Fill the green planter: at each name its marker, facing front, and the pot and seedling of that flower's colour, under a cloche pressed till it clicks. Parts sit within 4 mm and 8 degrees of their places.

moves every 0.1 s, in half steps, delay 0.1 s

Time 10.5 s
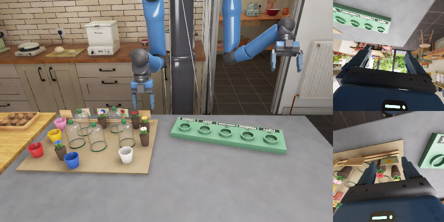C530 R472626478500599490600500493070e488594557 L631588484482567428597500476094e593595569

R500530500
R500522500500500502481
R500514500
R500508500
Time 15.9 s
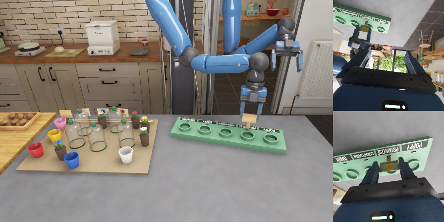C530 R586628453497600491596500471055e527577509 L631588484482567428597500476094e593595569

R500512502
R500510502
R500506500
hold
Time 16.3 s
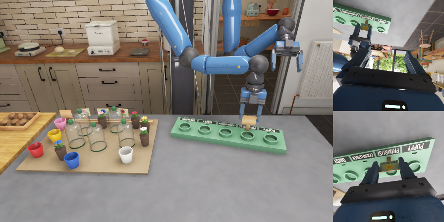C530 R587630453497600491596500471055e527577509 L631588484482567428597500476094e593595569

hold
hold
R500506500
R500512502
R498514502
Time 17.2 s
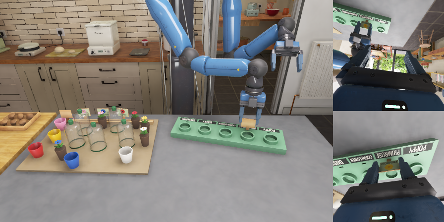C530 R586633453497600491596500471055e527577509 L631588484482567428597500476094e593595569

hold
hold
R500500500500500500512
hold
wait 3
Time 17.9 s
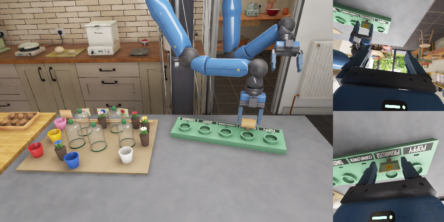C530 R587633453497600491596500471067e527577509 L631588484482567428597500476094e593595569

hold
R500492502
R498482502
R496466500
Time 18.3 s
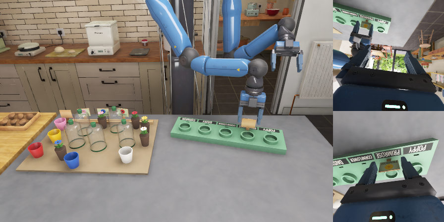C530 R587633453497600491596500471067e527577509 L631588484482567428597500476094e593595569

R492452501498500498500
R480440502496500494500
R464438503493500493500
R444448506489498491500
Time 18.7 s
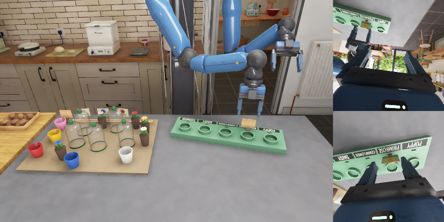C530 R584623453499599489596498471067e524579510 L631588484482567428597500476094e593595569

R424462508487498489500
R408476509487500491500
R398488510487500493500
R395496512488498495500
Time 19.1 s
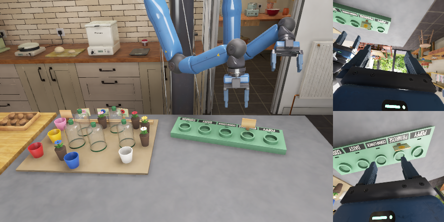C530 R569614455507598480595488472067e512587517 L631588484482567428597500476094e593595569

R393498513490498497503
R391498513492498499500
R391498513492500503500
R391500513492500505500
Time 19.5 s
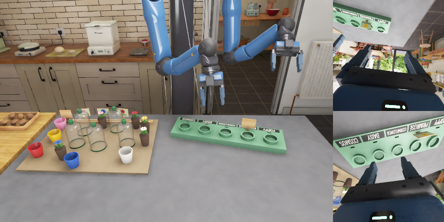C530 R545613458511596473595482475067e495593530 L631588484482567428597500476094e593595569

R391500515494500506500
R391500515497500508500
R389500513497500508500
R389500513497500508500
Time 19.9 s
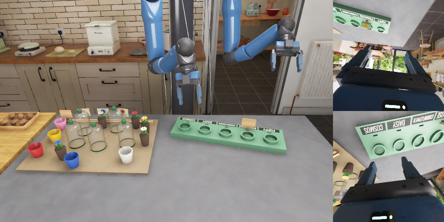C530 R521612461507595469596485476070e485595542 L631587484482567428597500476094e593595569

R389498515497500510500
R389498515499498512500
R389500513499500512500
R389500513499500512500
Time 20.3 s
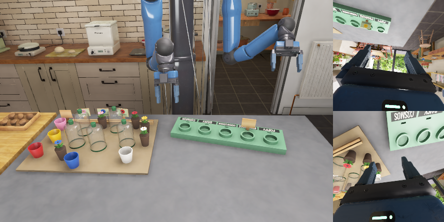C530 R497612464502594467597490477070e483595553 L631587484482567428597500476094e593595569

R387500515501500512500
R387500515501500512500
R387500515501500512500
R389500515503500512500
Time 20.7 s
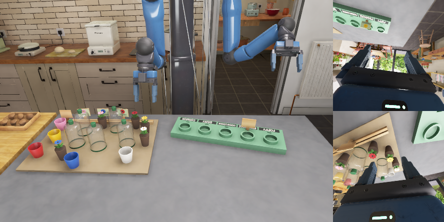C530 R473612467495594467597498478070e487594557 L631588484482567428597500476094e593595569

R387500515505500512500
R387500513505500512500
R387500515505500510500
R387502515505500510500
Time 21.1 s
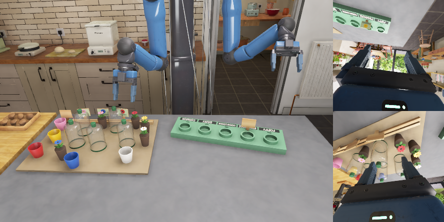C530 R448612471488594469597505478070e489595551 L631588484482567428597500476094e593595569

R387504515507500507500
R389508515508500505500
R389514517508500503500
R391520517510500499500
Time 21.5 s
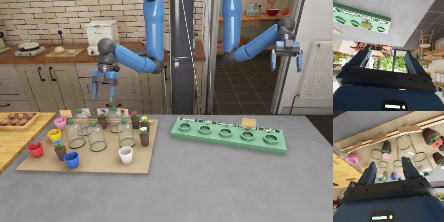C530 R424612474484595473597511479070e483595541 L631588484482567428597500476094e593595569

R393522517512500497500
R393524517513498493500
R395524518513498491500
R399524516511500489500
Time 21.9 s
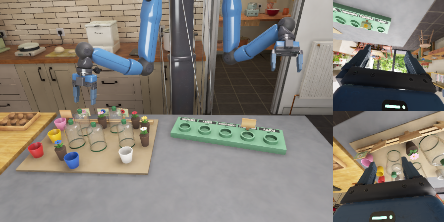C530 R401617478487597481598509481070e468593532 L631588484482567428597500476094e593595569

R407522515509500489500
R421518512507498491500
R439514509506498494500
R460508507504500496500
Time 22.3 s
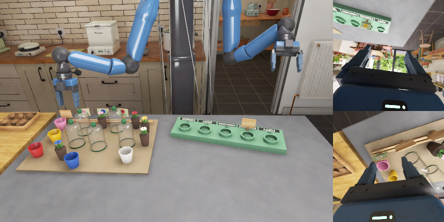C530 R381622482496599488598502483070e451587525 L630587484482567428597500476094e593595569

R478502506504500498500
hold
R498500498500500500500
hold
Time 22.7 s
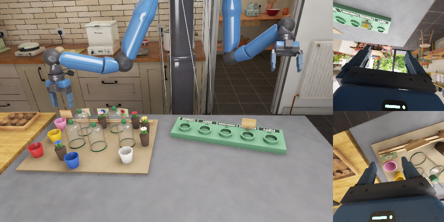C530 R375623483498599490599500483070e446584523 L631587484482567428597500476094e593595569

R500500500
hold
hold
R500502500500496500500
R500506498500492500500
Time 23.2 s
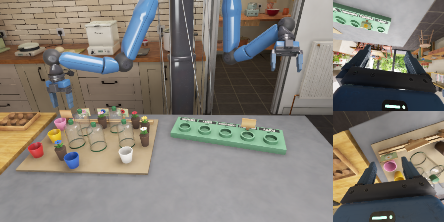C530 R375623483498599490599500484070e446584523 L631587484482567428597500476094e593595569

R500510496500490500500
R502514498500488500500
R502524498500492500500
R500532500500496500500
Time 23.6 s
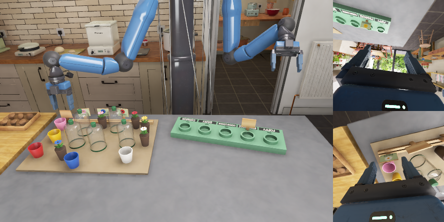C530 R375626482499599490600500491070e446584523 L631588484482567428597500476094e593595569

R500528500
R500522500500500500480
R500514500
R500508500
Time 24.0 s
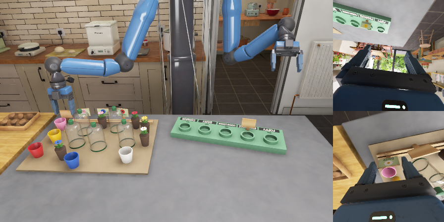C530 R375632482500599490600500492070e446584524 L631587484482567428597500476094e593595569

hold
hold
hold
hold
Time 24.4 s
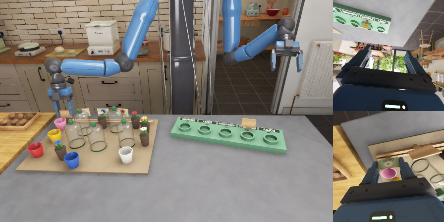C530 R375633482499599490600500492055e447584524 L631588484482567428597500476094e593595569

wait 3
R500492500
R500482500498500502500
R502466500498500504500
R506450500496500506500
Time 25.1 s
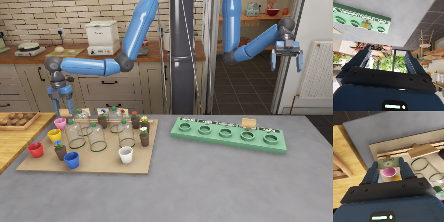C530 R375630482498599489600501492055e447584524 L631587484482567428597500476094e593595569

R516434497493500511500
R530424496491502515500
R548428492489502517500
R565438489487502517500
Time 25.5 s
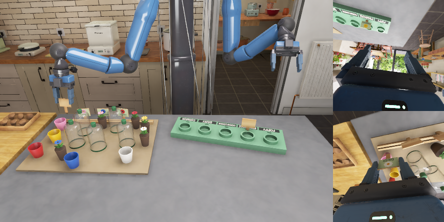C530 R380615481488598484599510491055e451587525 L630587484482567428597500476094e593595569

R581452488485502515500
R593466487485504511500
R599476486487504507500
R603480486488502503500
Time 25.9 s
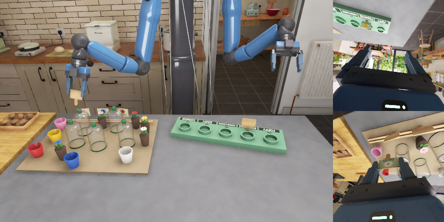C530 R398606478477594474597520487055e466592531 L631588484482567428597500476094e593595569

R605482486488502501500
R605484486488502499500
R607486485490502495500
R607488485489502493500
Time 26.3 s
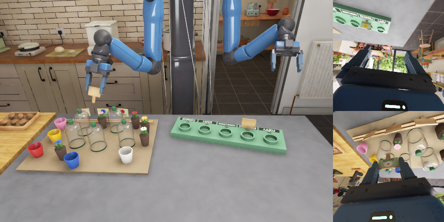C530 R421601475476591466597520484055e480595539 L631588484482567428597500476094e593595569

R607496485491502489500
R609502487493502487500
R609510487495502486500
R609516487497500486500
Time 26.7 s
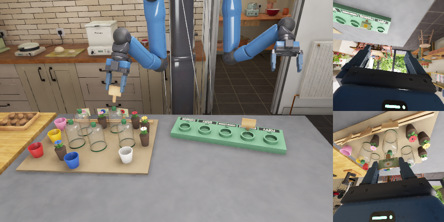C530 R445600472481590461597512481055e489595549 L631588484482567428597500476094e593595569

R609522487501500484500
R607528489503502482500
R607530489505502484500
R607530489507502483500
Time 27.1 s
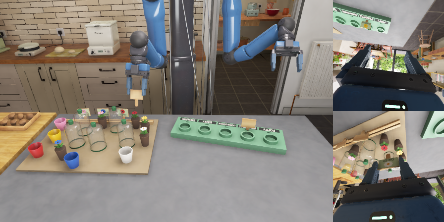C530 R469605470491592462598501479055e489594558 L631588484482567428597500476094e593595569

R607530489507502485500
R607530489509502487500
R607530489509502489500
R607530489509502489500
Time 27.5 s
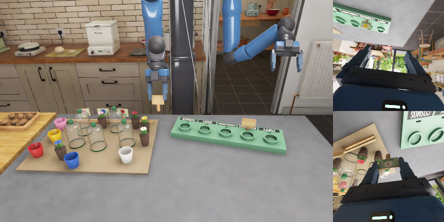C530 R492611468499595468597493477055e483594557 L631587484482567428597500476094e593595569

R608530491511502491500
R606530492511502493500
R606530492512504497500
R606528492514504499500
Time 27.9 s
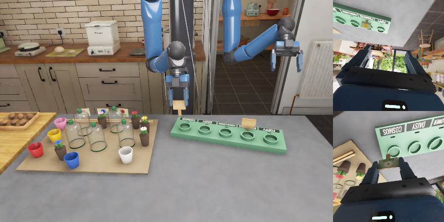C530 R515618466503597475596491475055e483595548 L631587484482567428597500476094e593595569

R600528492514504501500
R594528493514504503500
R578524494512502505500
R560518497510502505500
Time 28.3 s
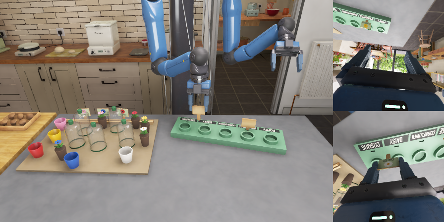C530 R536624464500599485596496471055e491595535 L631588484482567428597500476094e593595569

R538512499508502503500
R520506498506500502500
R508502499
hold
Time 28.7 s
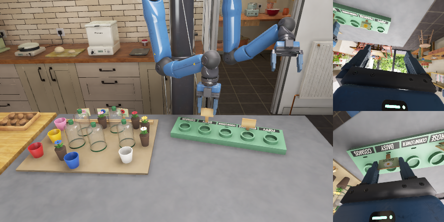C530 R543626464497600491595500470055e497593528 L631588484482567428597500476094e593595569

hold
hold
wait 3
R500504500
R500508500
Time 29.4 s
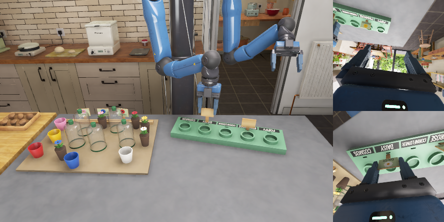C530 R544626464497600490595500470055e497593528 L631588484482567428597500476094e593595569

R500510502
R500510502
R500512500
R500512500
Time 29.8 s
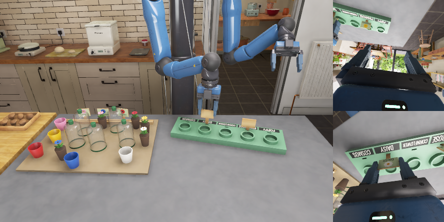C530 R544629464497600491595500470055e497593529 L631588484482567428597500476094e593595569

hold
hold
hold
R500504500
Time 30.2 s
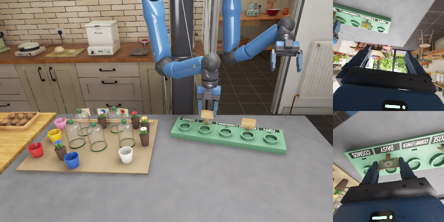C530 R544629464497599490595500470055e497593529 L631587484482567428597500476094e593595569

R500502500
R498502498
R498502494
R497502492
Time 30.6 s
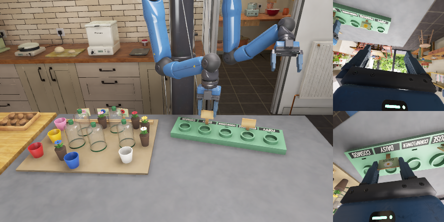C530 R543629463497600491595500470055e497593529 L631588484482567428597500476094e593595569

R498500494
R500502496
R500506500
hold
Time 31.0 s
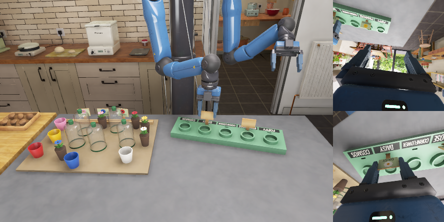C530 R543630463497600491595500470055e497593528 L631587484482567428597500476094e593595569

hold
hold
R500506500
R500514502
R500514502
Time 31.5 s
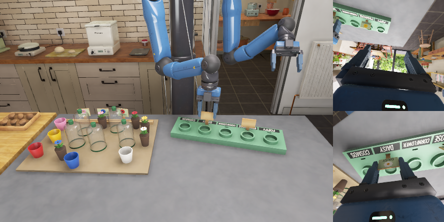C530 R543631463497600491595500470055e497593529 L631587484482567428597500476094e593595569

R500510500
R500508500
hold
R500502500
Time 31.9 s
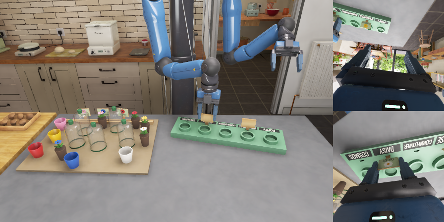C530 R543634463497600491595500470055e496593529 L631588484482567428597500476094e593595569

hold
hold
R498500500500500500512
hold
R500500500
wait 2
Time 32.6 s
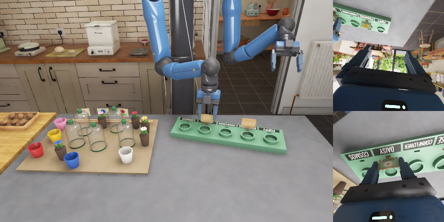C530 R543634463497600491595500470055e496593529 L631588484482567428597500476094e593595569

R500500500
hold
hold
R500494500
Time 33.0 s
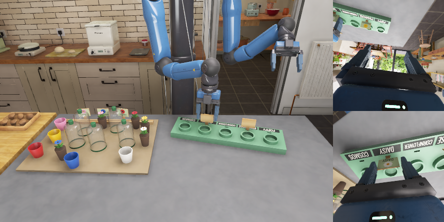C530 R543634463497600491595500470067e496593529 L631588484482567428597500476094e593595569

R500486500
R500478500
R500474500498500500500
R500468500496500498500
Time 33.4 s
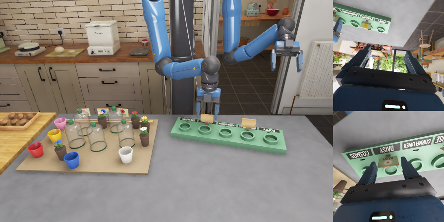C530 R543631463497600490595500470067e496593529 L631588484482567428597500476094e593595569

R500464500496502496500
R492464499492504495500
R482464497487506491500
R464464501485510489500
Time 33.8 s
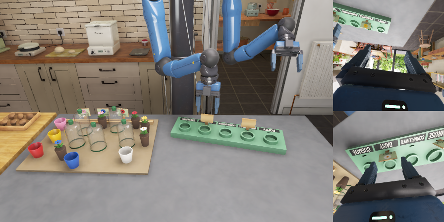C530 R543624463500599486595496469067e496593529 L631588484482567428597500476094e593595569

R444464502485516491500
R422472504488524495500
R406480505490528497460
R396486506494530498460
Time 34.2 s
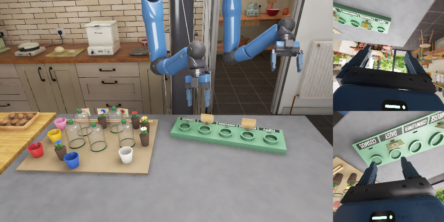C530 R531616463504597475590486459067e489595537 L631588484482567428597500476094e593595569

R392490507496532502460
R392492509498532504500
R390492509498532504500
R390494509498534504473
